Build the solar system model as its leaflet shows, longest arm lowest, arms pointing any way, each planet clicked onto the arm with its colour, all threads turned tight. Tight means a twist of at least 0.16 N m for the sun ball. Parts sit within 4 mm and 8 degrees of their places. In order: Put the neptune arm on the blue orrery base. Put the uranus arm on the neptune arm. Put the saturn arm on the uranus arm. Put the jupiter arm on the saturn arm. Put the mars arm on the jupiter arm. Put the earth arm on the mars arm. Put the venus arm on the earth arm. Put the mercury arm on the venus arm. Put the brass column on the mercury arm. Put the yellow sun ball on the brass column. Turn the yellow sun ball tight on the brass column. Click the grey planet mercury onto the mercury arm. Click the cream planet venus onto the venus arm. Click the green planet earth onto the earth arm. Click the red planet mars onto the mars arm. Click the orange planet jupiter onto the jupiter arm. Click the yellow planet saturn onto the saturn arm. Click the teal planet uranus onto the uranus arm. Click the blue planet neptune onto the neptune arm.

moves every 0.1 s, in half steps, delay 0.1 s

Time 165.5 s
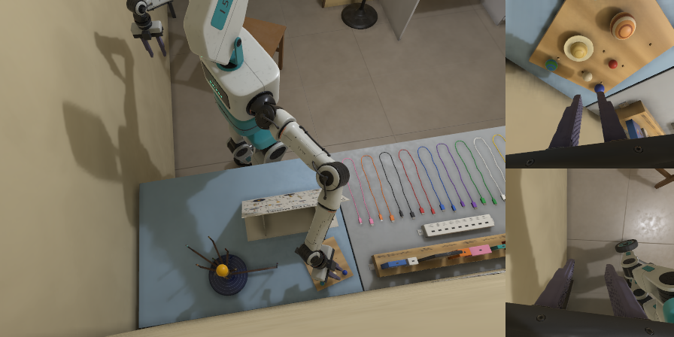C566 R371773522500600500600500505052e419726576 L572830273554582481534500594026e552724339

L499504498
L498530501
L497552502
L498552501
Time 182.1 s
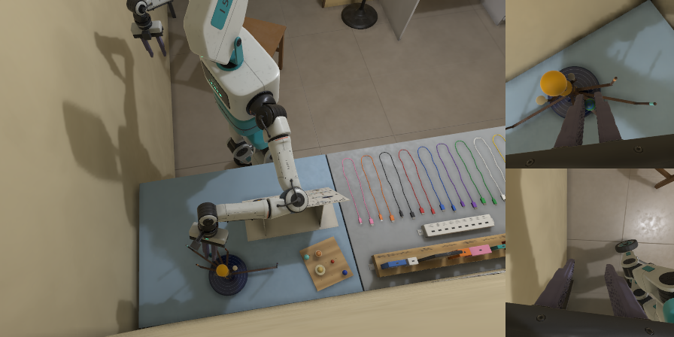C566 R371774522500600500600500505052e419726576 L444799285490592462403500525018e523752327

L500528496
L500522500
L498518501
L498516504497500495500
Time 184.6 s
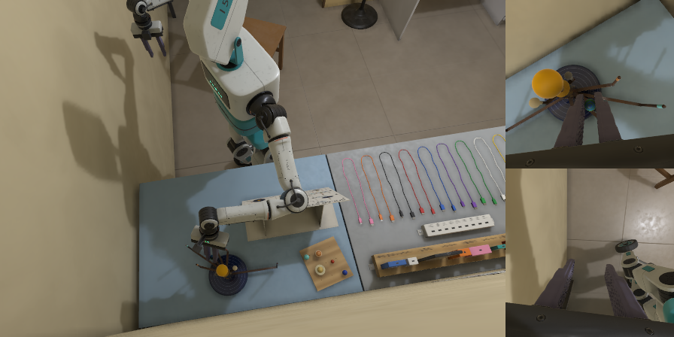C566 R371773522500600500600500505052e419726576 L444804285491592462403500525017e523753328

L498482501
L499472503
L503466508
L505468511
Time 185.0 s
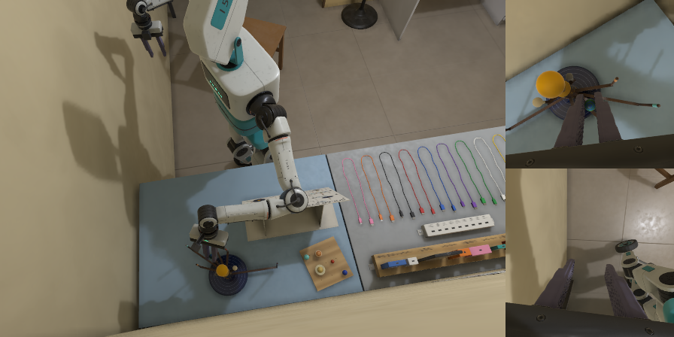C566 R371773522500600500600500505052e419726576 L444798286490592462403500525017e523751327

L503480508
hold
hold
hold
L498518494
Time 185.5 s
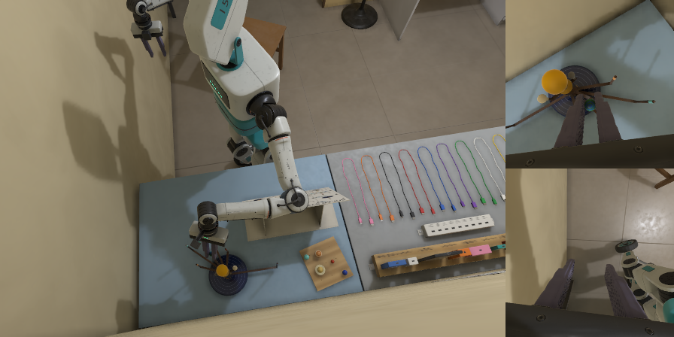C566 R371773522500600500600500505052e419726576 L445796287491592462403500525017e523751327

L497534488
L497536492
L499528498
L500522500
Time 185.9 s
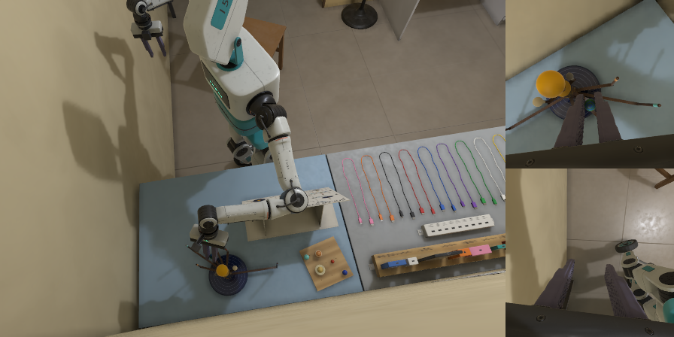C566 R371773522500600500600500505052e419726576 L444802285491592462403500525017e523752327

L500518500
L498516501495500496500
L495512503491500494500
L496508505494500494500
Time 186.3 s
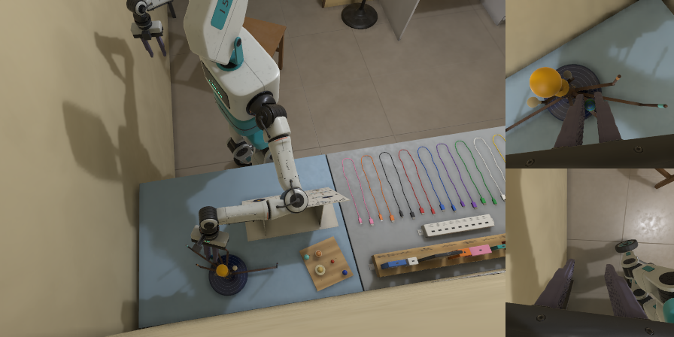C566 R371773522500600500600500505052e419726576 L444806285492591460403502525017e522754328

hold
hold
hold
L500514500499500498500
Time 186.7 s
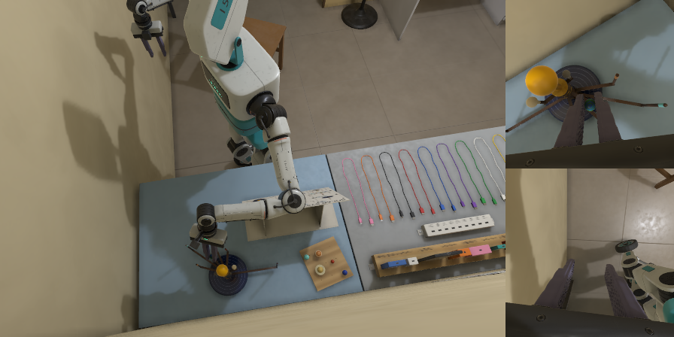C566 R371774522500600500600500505052e419726576 L443806286493591458403504525017e521755328

L500522500
L501524502
hold
L503510501e498508501
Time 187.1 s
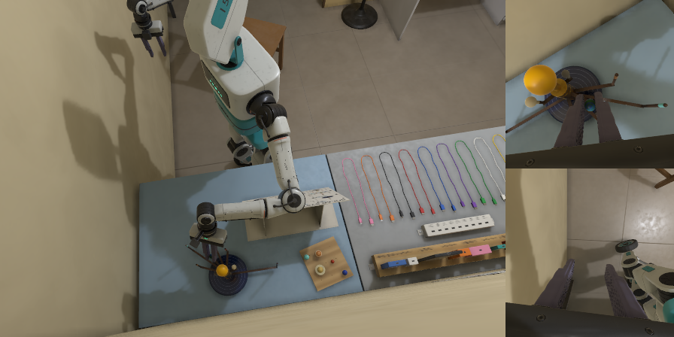C566 R371774523500600500600500505052e420726576 L443807286494590457403505525018e521755328

L503496498506500501500
L506492494508500505500
L506488494509500506500
L505488497506500506500
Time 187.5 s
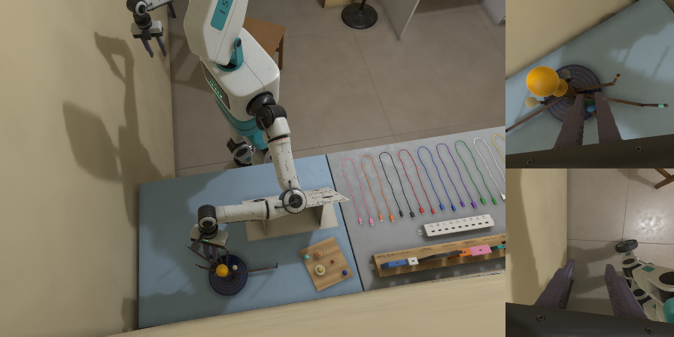C566 R371773522500600500600500505052e419726576 L444806285491592461403501525017e523754328

L502488499
L500492500
hold
hold
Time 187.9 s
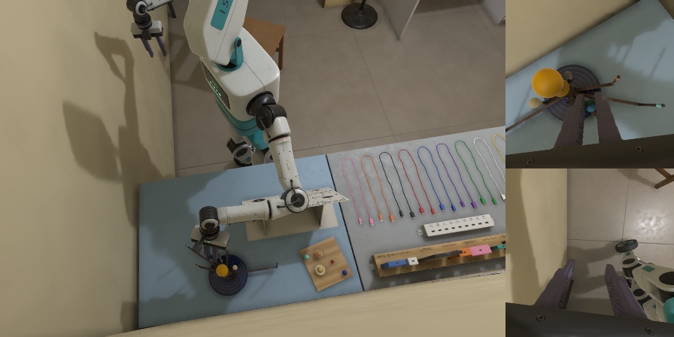C566 R371773522500600500600500505052e419726576 L444804285490592462403500525017e523753328

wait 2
L500494500
L500482500
L499472503
L501466509
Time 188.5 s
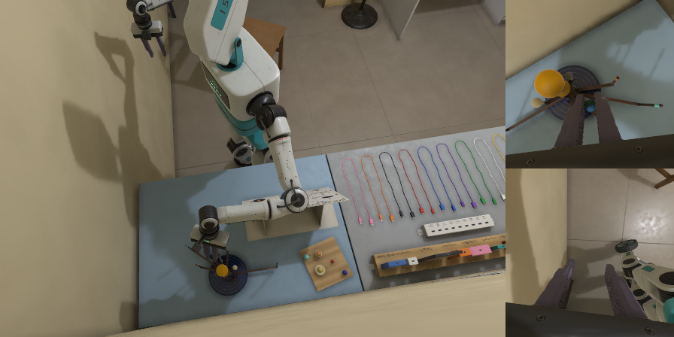C566 R371773522500600500600500505052e419726576 L444800285490592462403500525017e523752327

L503468512
L503480508
hold
hold
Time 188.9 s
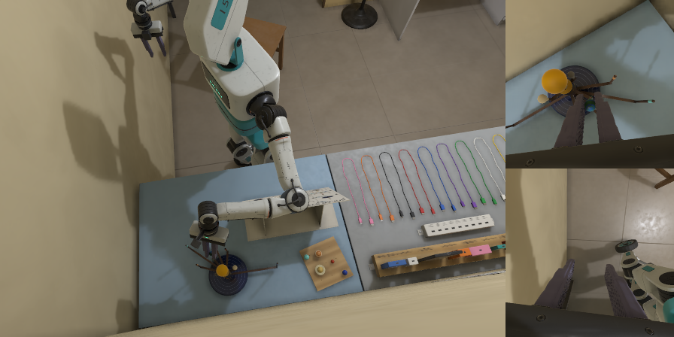C566 R371773522500600500600500505052e419726576 L445796287490592462403500525017e523751327

hold
L497518492
L494534487
L495536489
L500528496
